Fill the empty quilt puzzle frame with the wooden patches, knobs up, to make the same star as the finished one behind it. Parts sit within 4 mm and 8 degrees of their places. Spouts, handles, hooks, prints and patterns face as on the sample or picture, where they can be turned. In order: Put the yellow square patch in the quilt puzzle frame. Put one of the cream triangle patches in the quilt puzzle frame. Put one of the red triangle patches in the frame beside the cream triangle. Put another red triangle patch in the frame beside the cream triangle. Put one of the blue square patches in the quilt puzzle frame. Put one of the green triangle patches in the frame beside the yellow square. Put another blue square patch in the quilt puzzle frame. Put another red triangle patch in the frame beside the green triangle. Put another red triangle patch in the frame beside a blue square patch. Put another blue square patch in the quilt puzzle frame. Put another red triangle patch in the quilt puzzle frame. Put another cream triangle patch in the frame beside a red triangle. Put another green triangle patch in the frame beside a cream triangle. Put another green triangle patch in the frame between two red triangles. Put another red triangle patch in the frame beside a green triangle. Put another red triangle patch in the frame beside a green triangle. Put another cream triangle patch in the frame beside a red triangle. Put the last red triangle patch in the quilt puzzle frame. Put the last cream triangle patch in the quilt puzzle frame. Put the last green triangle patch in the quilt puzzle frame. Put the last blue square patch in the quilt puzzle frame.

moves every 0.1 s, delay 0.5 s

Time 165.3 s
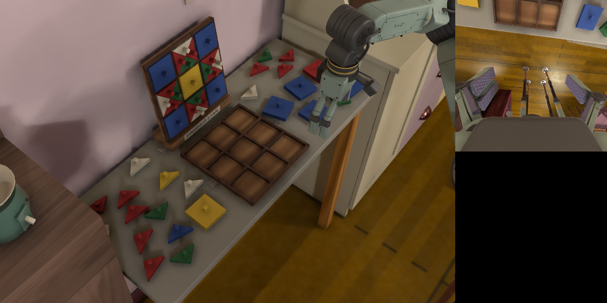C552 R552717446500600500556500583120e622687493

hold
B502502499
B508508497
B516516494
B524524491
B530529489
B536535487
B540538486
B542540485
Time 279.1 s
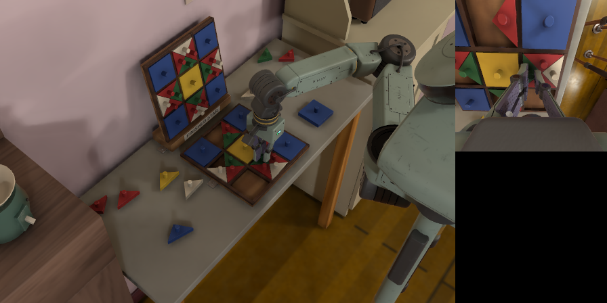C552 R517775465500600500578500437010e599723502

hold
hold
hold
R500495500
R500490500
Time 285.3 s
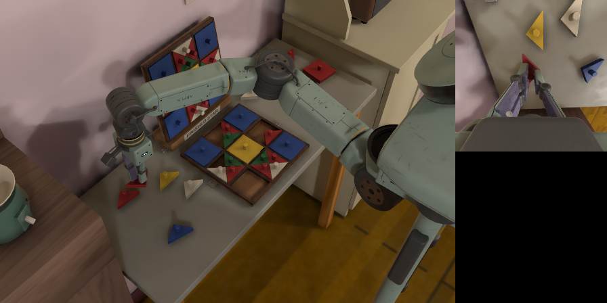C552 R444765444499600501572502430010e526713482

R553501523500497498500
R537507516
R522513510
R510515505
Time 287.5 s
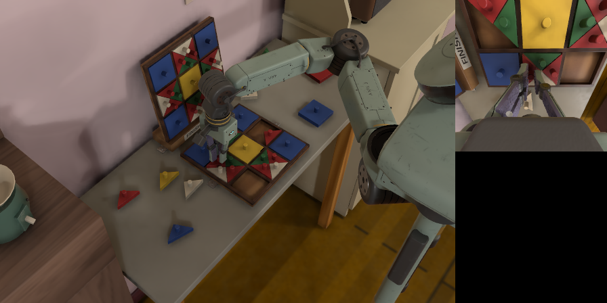C552 R488773463500600500576500435010e569718502

hold
hold
R500502500500500500510
R500502500500500500508
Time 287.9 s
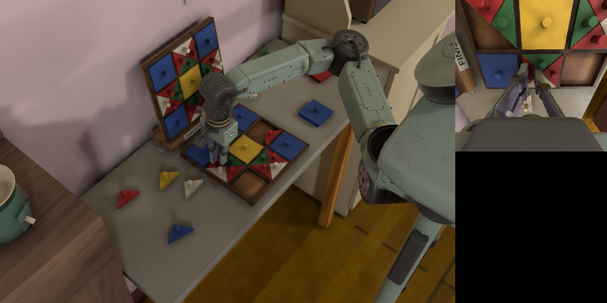C552 R488774463500600500576500435010e569719502

hold
hold
hold
hold
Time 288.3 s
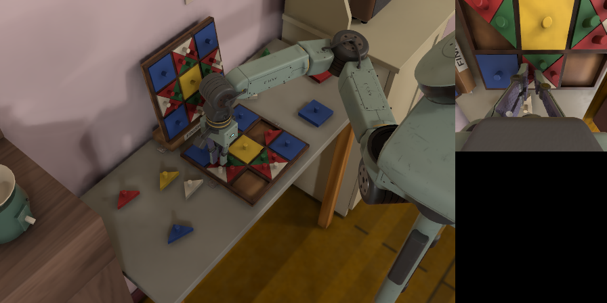C552 R488775463500600500576500435011e569719502

R500495500
R499491500
R497485499
R492484496500498500512
R479488491500493500500
R464495486500488500500
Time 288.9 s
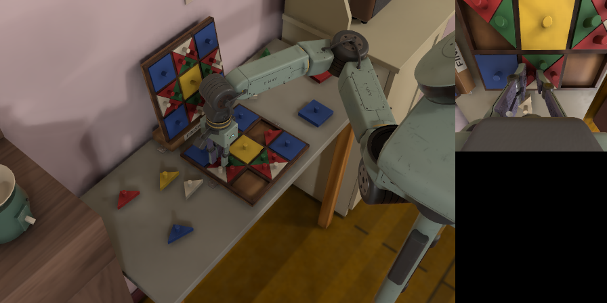C552 R488775463500600500576500435019e569719502

R449499480500483500500
R441500476500481500500
R438500474500480500500
R436500474500479501500
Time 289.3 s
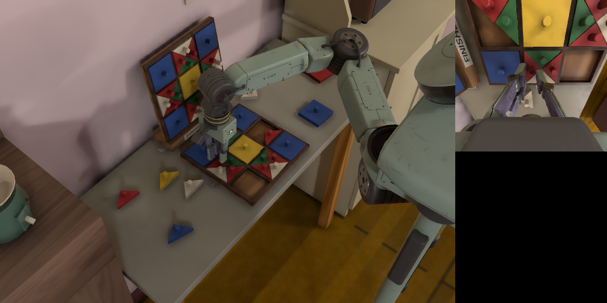C552 R485769462500600500577500436021e565716501

R436500474500479501500
R437500475500479501500
R442500476501481501500
R448501479501483502500
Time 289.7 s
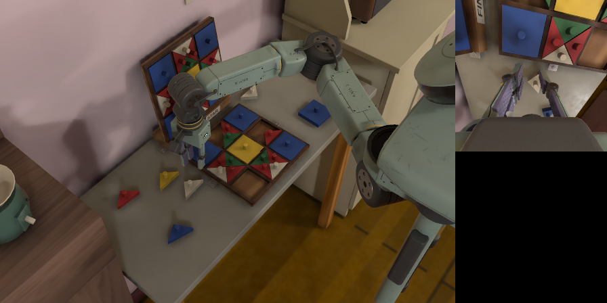C552 R464769453501600500590499456031e541716492

R464502486500488502500
R478504492500493501500
R490506498501497501500
R497507500
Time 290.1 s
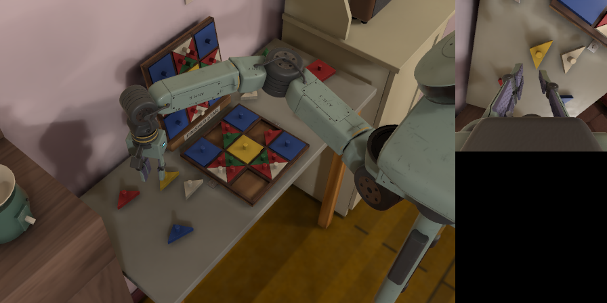C552 R439769443502600500599498484031e518718476

hold
R500502500
hold
hold
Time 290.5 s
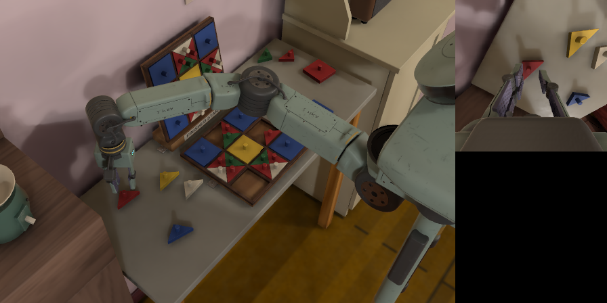C552 R425770437501600500600499499031e510719466

R500507499
R501513498
R501515498
R500511499500500500470
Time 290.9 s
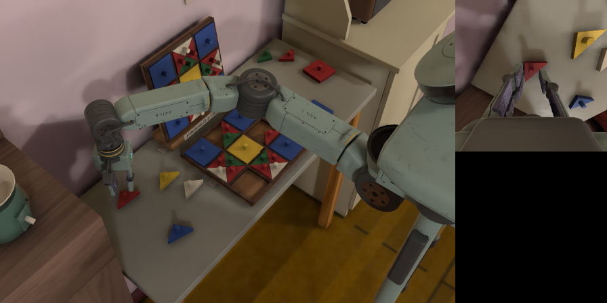C552 R425771437500600501600500499031e510719467

R500506500
hold
hold
hold
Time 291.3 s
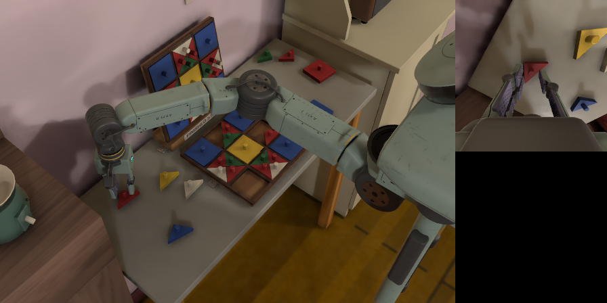C552 R425775437500600501600500499031e510721467

hold
hold
hold
hold
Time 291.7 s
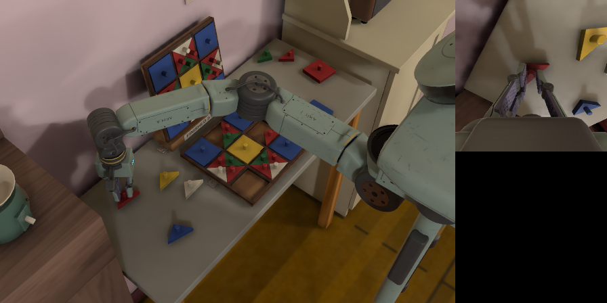C552 R425777437500600501600500499012e510722467

R500496500
R501489501
R504478504500503500500
R511471509500508500500
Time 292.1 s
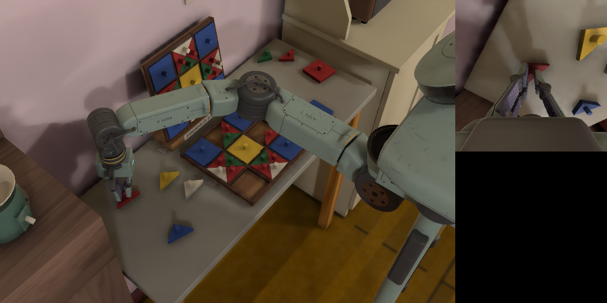C552 R425777437500600501600500499011e510722467

R525475520499518500500
R539485530499527500500
R549494540500535500500e546497544
R555498543500539499500
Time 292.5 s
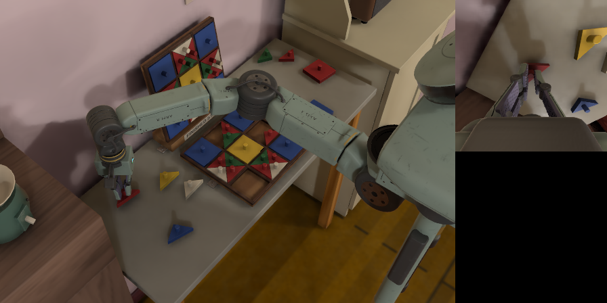C552 R426773437500600501600500498011e511720468

R557500545499541499500
R559501546499542499500
R559501547499542499500
R558501545499541499500
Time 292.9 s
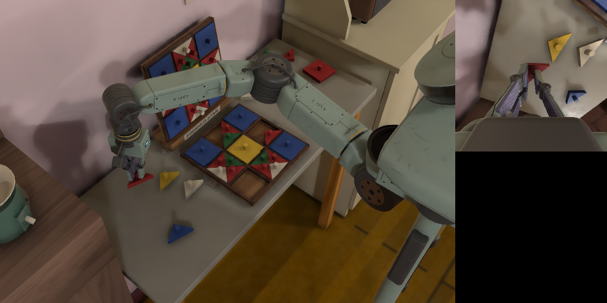C552 R440765448499600501593501464011e524715481

R554500543499539499500
R548501538500535499500
R535506528500526499500
R523512518500517499500
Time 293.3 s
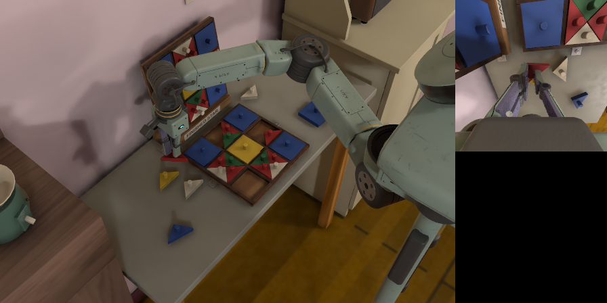C552 R463765467499600500558501419011e549714496

R511515508
R503513503500502499500
R500507500
hold
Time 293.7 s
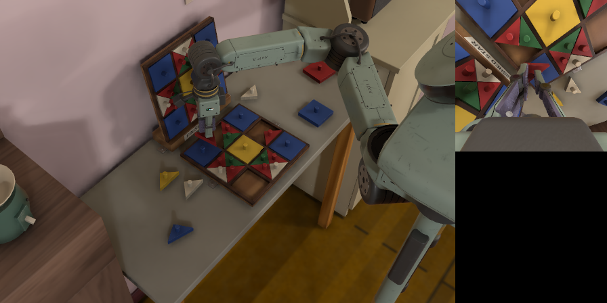C552 R483766482499600500514500401011e571713501

hold
hold
R499501500500498500500
R499503500500496500500
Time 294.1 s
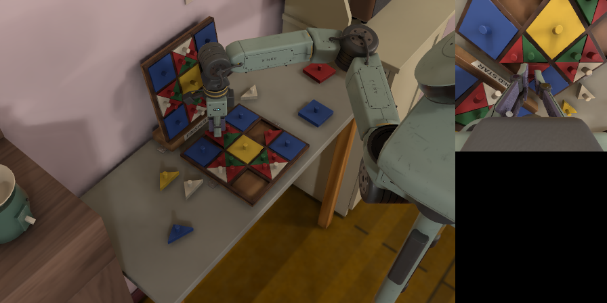C552 R485771484501600500507500400011e574715502

R499505500
R500506500
R500506500
R500506500
R500506500
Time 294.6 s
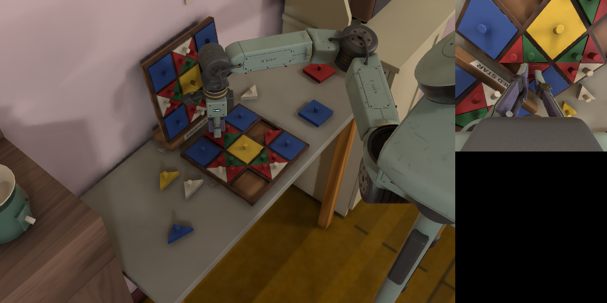C552 R485771484500600500510500400011e574715502

R500505499
R500503499
hold
hold
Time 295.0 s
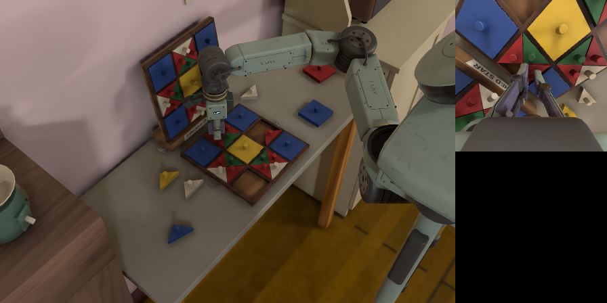C552 R485774484500600500511500401011e574716502

R499501500500500500510
R500501500500500500507
hold
hold
hold
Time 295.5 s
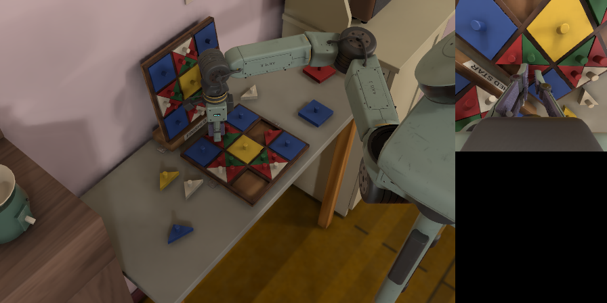C552 R485775484501600500511500401011e574717502

hold
R499495500
R499490500
R499485498
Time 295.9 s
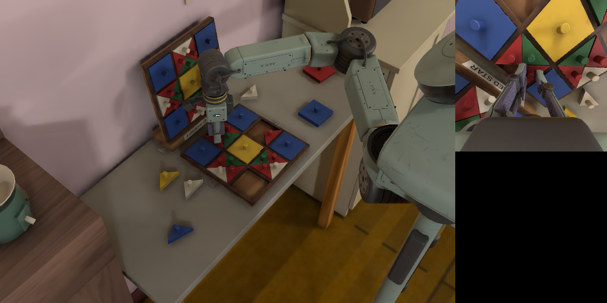C552 R485775484501600500511500401018e574717502

R498484494500500500512
R492489481
R485495466500499500500
R477500450
R472500440500499500500
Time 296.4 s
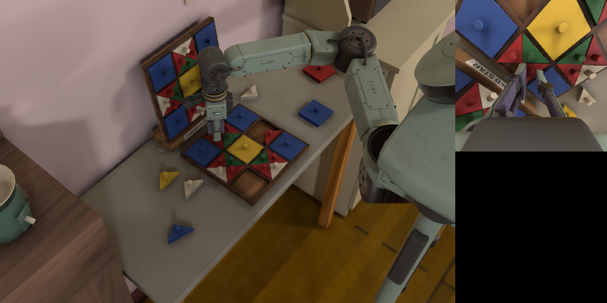C552 R485772484500600500511500401018e573715502

R471500436e451499486
R475500443500499500500e456500485
R481502456e466500487
R488504474499499501500
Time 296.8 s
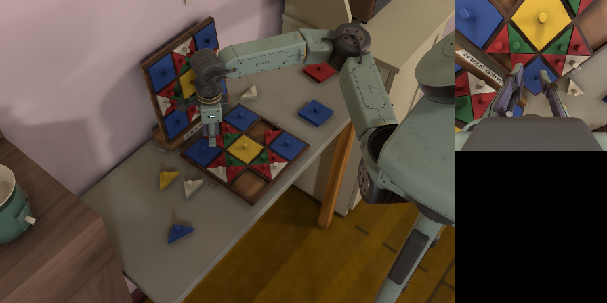C552 R479769471500600500511500401030e565712500

R495506488
R499507496
R500504500500500500500
hold
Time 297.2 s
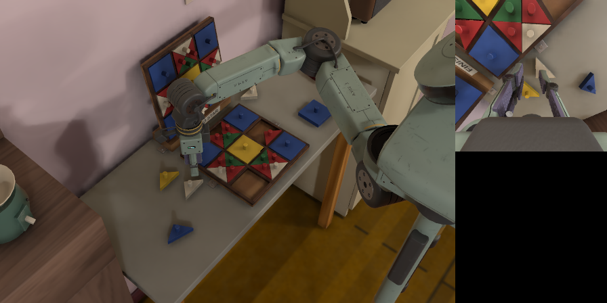C552 R469769448501600501513501401030e547711494

hold
hold
R500507500
R500514499
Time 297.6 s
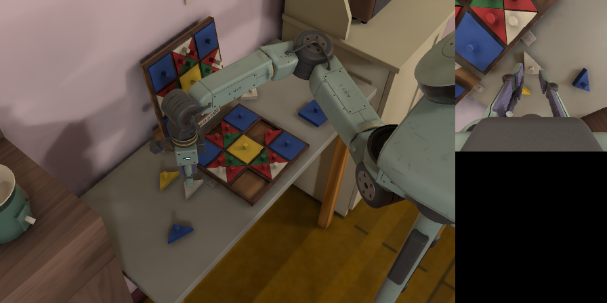C552 R468771445500600500514500401030e544712493

R500516499
R500512499500500500470
R500506500
hold
hold
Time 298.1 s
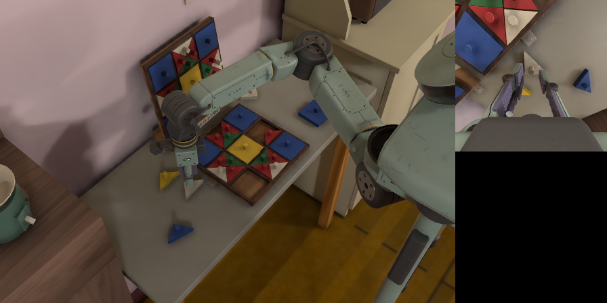C552 R468774445500600500514500401030e544713493

hold
hold
hold
hold
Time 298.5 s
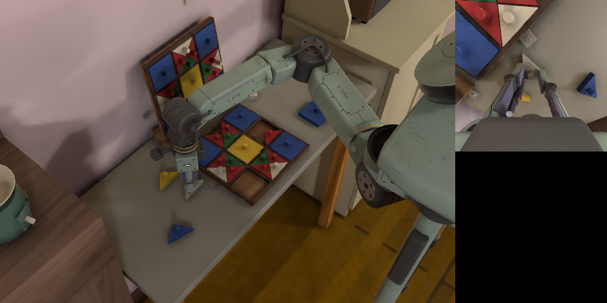C552 R468777445500600500514500401019e544715493

hold
R500496500
R501491500
R501480501500499500500
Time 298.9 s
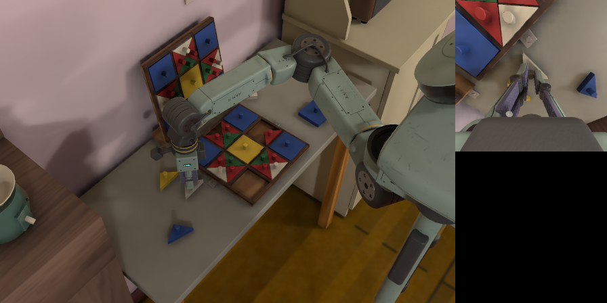C552 R468777445500600500514500401011e544715493

R503473503500497500500
R511475510500491499500
R521482519500484499500
R533492531500474500500
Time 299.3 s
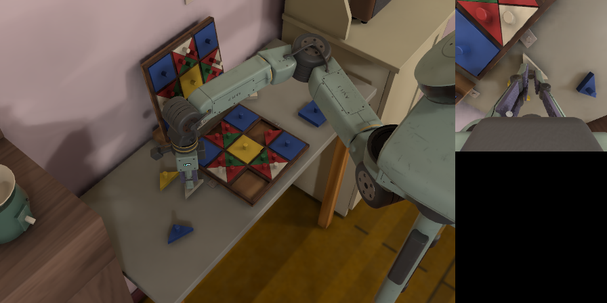C552 R468775445500600500514500401010e544714493

R542498540500466500500
R548500545500462499500
R549500545500461499500
R549501546500460499500e562514508
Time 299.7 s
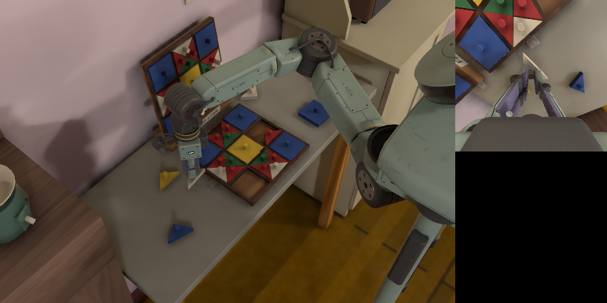C552 R472766449500600500526500403010e550710495

R551501547500459499500e565506502
R550500546500460499500e562504497
R548500544501461499500e559495491
R543501540501465499500e551496489
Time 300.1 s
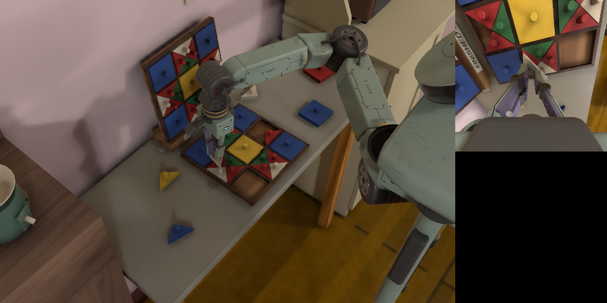C552 R490765466500600500570500428010e573716502

R536501533501470499500
R523507522500480500500
R512513512500489500500
R504514505
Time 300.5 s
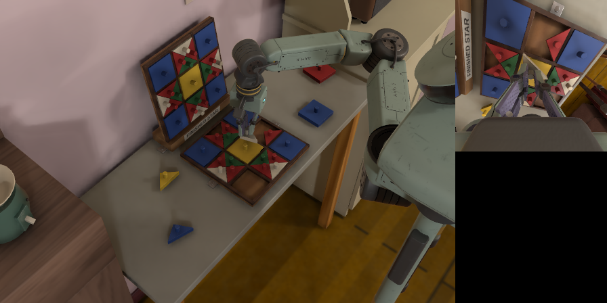C552 R511765485500600500597500477010e599718501

R501511501
R500506500500499500500
hold
R500500500500500500500
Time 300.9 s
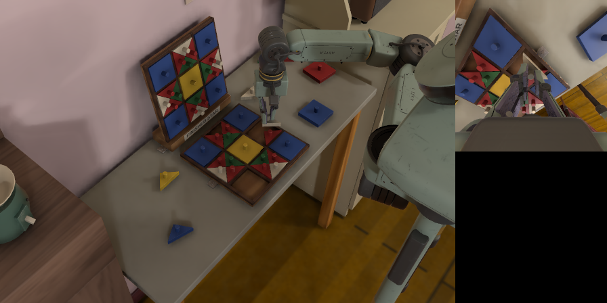C552 R522768495500600500600500508010e611721498

hold
R500500500
R499502499
R499503499500499500500
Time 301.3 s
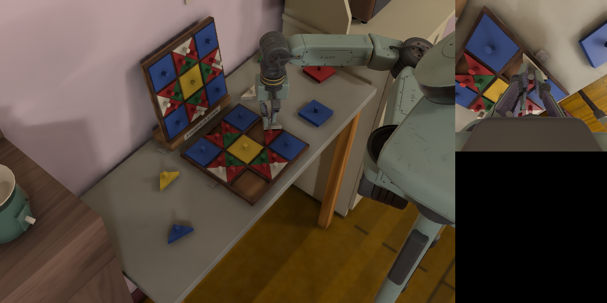C552 R522771495500600500600500509010e612723498

R500504499
R500505500
R500506500
R500506500
R500506500
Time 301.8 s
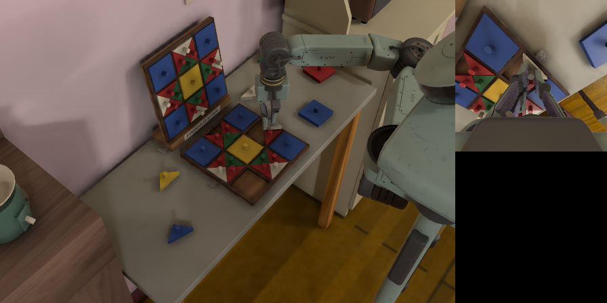C552 R522771495500600500600500509010e612723498

R501506501
hold
R500501500
hold
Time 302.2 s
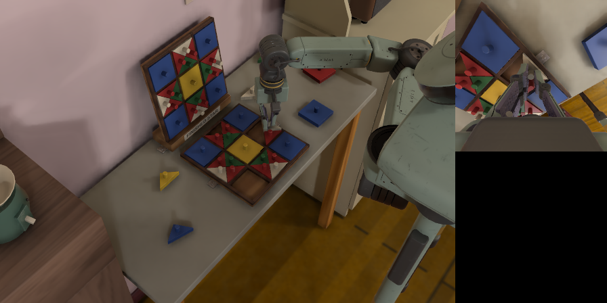C552 R522774495500600500599500510010e612724498

hold
R500501500500500500510
R500501500500500500508
hold
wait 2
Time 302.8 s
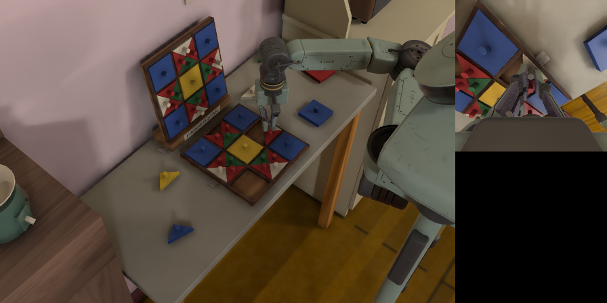C552 R522775495500600500600500510010e612725498

hold
R500495500
R500490500
R501485504500501500500
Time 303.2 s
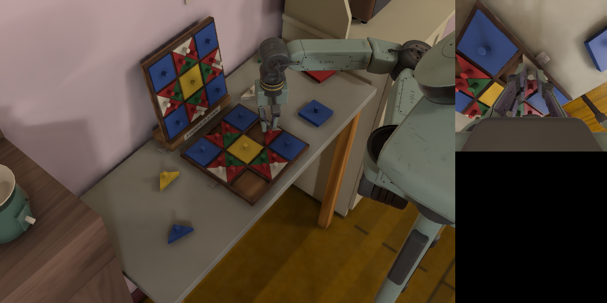C552 R522775495500600500600500510019e612725498

R502484510500503500512
R506488524500507500500
R510495538500512500500
R514499554500517500500
R516500562500519500500
R518500566500520500500
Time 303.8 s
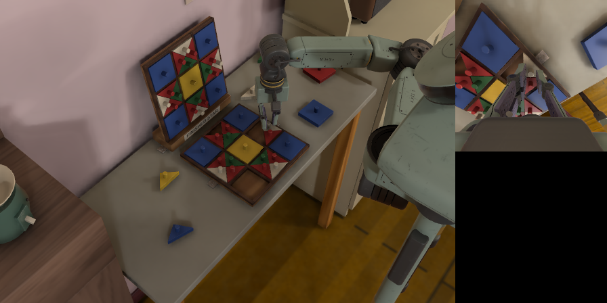C552 R522771496500600500600500509019e612722498

R518500567501521500500
R518500568501521500500
R517500568501521500500
R517500568501521500500
